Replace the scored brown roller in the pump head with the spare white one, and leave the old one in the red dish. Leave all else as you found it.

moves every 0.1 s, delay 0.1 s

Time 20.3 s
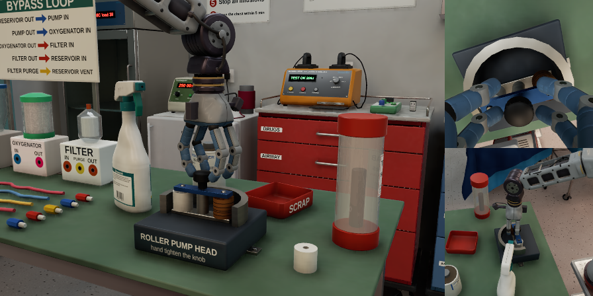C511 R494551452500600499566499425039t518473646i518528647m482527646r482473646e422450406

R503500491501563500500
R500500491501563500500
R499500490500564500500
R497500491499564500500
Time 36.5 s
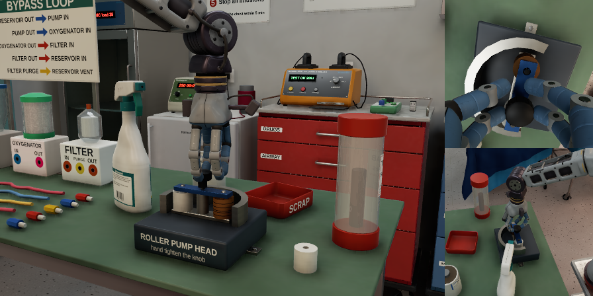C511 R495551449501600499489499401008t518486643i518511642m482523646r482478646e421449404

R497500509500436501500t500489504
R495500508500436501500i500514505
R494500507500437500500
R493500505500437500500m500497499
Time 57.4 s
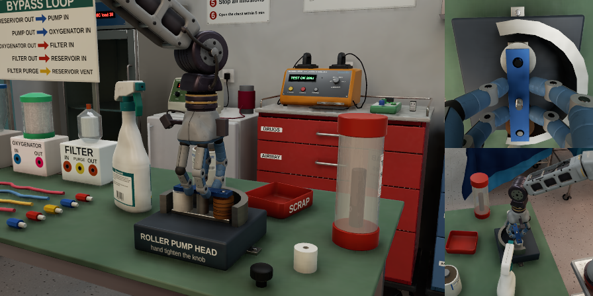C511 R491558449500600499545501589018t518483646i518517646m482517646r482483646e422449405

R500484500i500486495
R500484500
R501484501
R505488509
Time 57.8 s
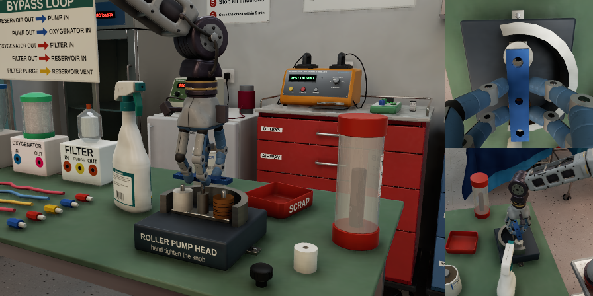C511 R491552449500600499545501589018t518483646i518517646m482517646r482483646e419449404

R510494520
R514499529
R516500532
R515508530
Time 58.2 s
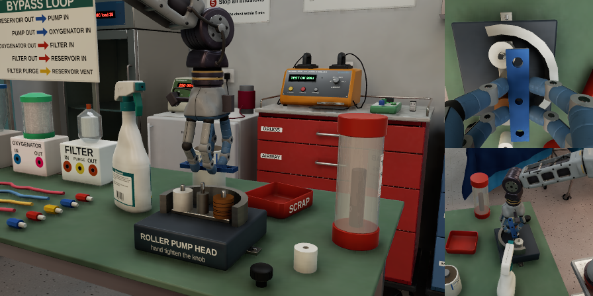C511 R494548456500600499545501589018t518483646i518517646m482517646r482483646e423450407

R513517525
R508524516
R504526507
R500521501
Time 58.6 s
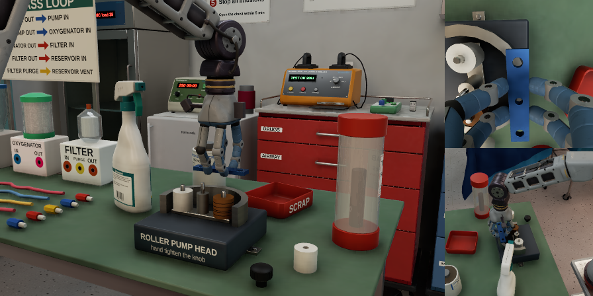C511 R499553466500600499545501589018t518483646i518517646m482517646r482483646e431454415

R500513500
R500507500
R500505500
R500503500
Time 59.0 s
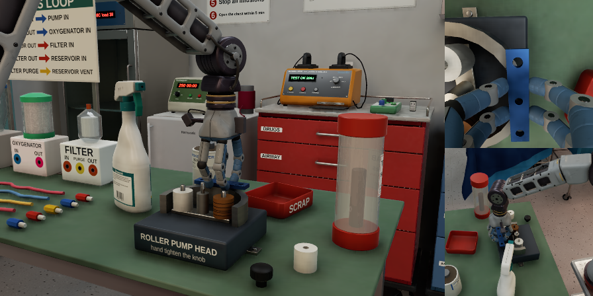C511 R500561467500600499545501589018t518483646i518517646m482517646r482483646e433455417

hold
R500501500
hold
Rt500508497i500488496m500490497r500510497
Rt500503499i500495499m500496499r500504499
Rt500499500i500501500m500501500r500499500
hold
Rt500499500i500501500
R500501500t500499500m500501500r500499500
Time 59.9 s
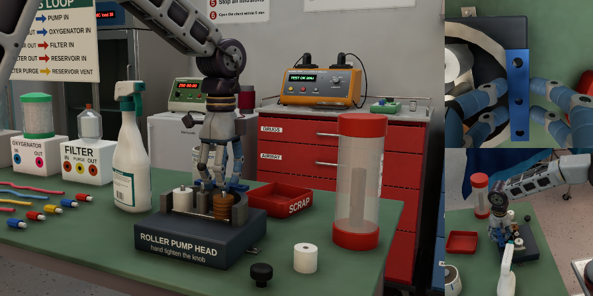C511 R500561467500600499545501589021t518481646i518519647m482519646r482481646e433455417

Rt500498500i500502500m500502500r500498500
Rt500495500i500505500m500505500r500495500
Ri500505500
hold
Rr500498500
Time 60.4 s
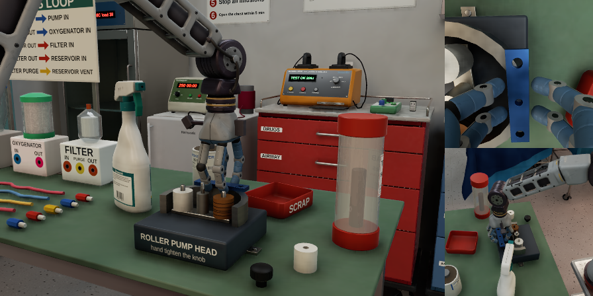C511 R500562467500600499545501589030t518477647i518523647m482523646r482477646e433455417

hold
hold
R500494500t500497500i500503500m500503500r500497500
R500487500t500494500i500506500m500507500r500494500
R500474498t500492500i500508500m500508500r500492500
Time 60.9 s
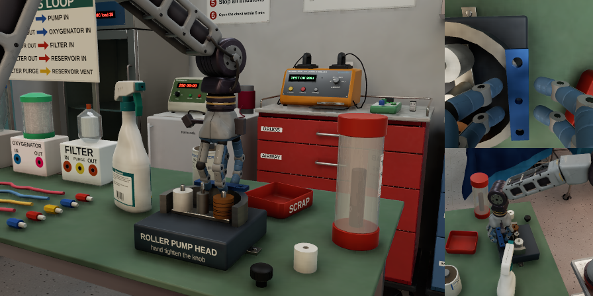C511 R500560467500600499545501589036t518474647i518526647m482526646r482474646e433455417

R499467493
R497472477
R495484461
R493497453m500501500
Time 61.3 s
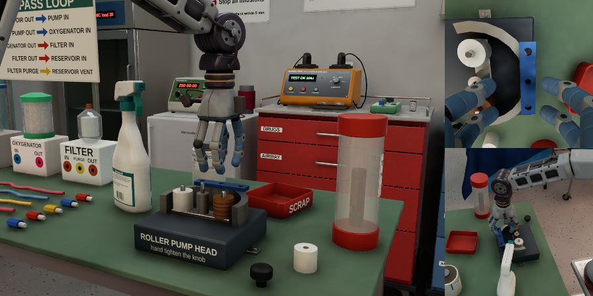C511 R499549460500600499545501589049t518467647i518532647m482532646r482467646e428452412

R493506457
R496516473
R499523489
R500523499
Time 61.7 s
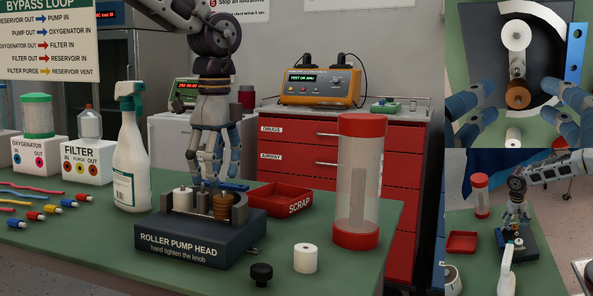C511 R497553446500600499545500589050t518467647i518533647m482533646r482467646e422450404

R500519499
R500516500
R500515500
R500509501
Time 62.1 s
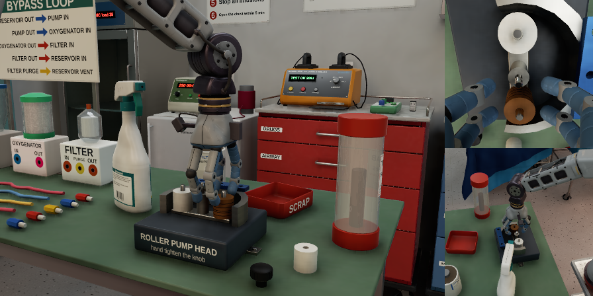C511 R497561446500600499545501589050t518467647i518533647m482533646r482467646e426451406

hold
R500500500
hold
Rt500502500i500498500m500499500r500501500
Rt500505500i500495500m500495500r500505500
Ri500495500
Rt500505500i500495500m500495500r500505500
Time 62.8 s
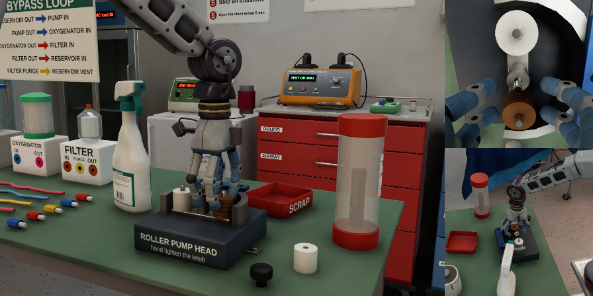C511 R497562446500600499545501589046t518469647i518531647m482532646r482468646e427451407

Rt500504500i500495500m500495500r500505500
Ri500496499
Rt500507498i500489497m500490498r500510498
Rt500511497i500484495m500484495r500517495
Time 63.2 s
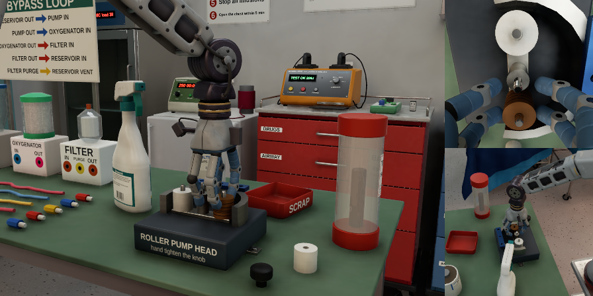C511 R497562446500600499545501589034t518475647i518525647m482526647r482473647e427451407

R500499500t500499501i500502501m500499500r500501500
R500491500r500501500
R500483500t500494502i500510503
R500478500t500498500i500504501m500498500
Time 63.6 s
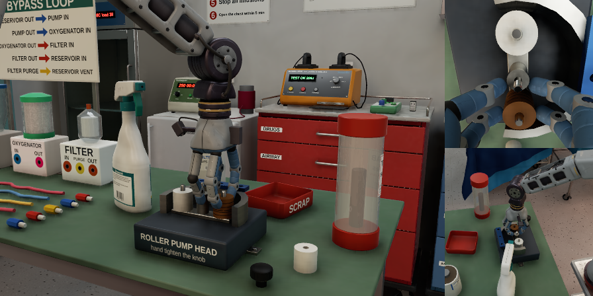C511 R497561446500600499545501589027t518477646i518521646m482526647r482474647e426451406

R500478500m500497500
R500477500r500503500
R500477500
R500477500m500496499
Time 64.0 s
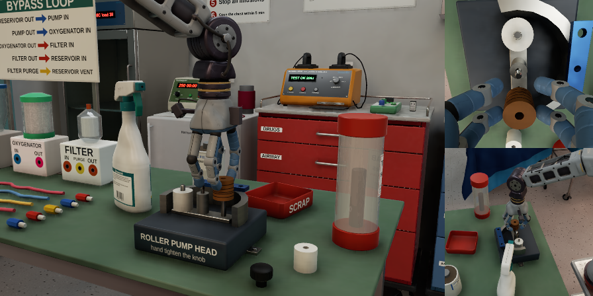C511 R497552446500600499545501589033t518476647i518525647m482526647r482474647e423450404

R502478503
R510486514r500504499
R519495528500501500500m500496499
R525500538500502500500m500495499
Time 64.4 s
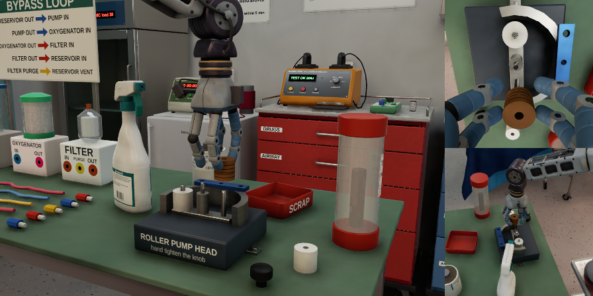C511 R498544447500600499545501589033t518476647i518525647m482526647r482474647e422449404

R528499542r500505499
R529498544500502500500
R530499545r500505498
R529499544501502499500
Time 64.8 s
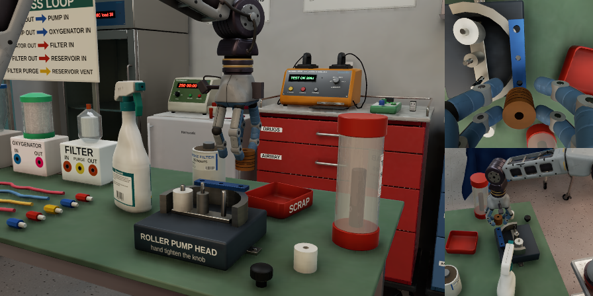C511 R508543462500600499547501588033t518476647i518525647m482526647r482474647e434455415

R529499544501502499500m500494498r500505498
R529498544
R530500544500502500500r500506499
R529507542
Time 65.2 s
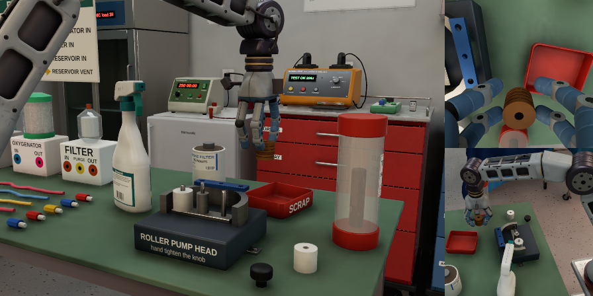C511 R521542483500600499550501587033t518476647i518525647m482525647r482474646e447465427

R526516540501502500500
R520530530501502500500
R513540519500502499500r500507499
R506541509500502499500m500494499
